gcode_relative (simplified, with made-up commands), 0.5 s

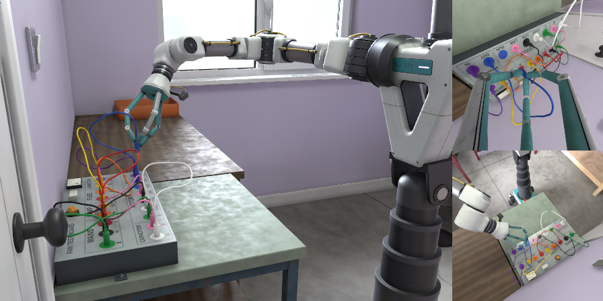R 660 -350 194, 45 49 -75, 57 49 66, 9, tips 0 -20 200, 6 0 196, -7 0 196. Base. Camera 767 720 474, -31 -91 -29, -95 32 -1

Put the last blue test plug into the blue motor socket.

G91 G1 X-0.1 Y0.1 Z-46.4 A-0.3 B-0.3 C0.0 S12.3
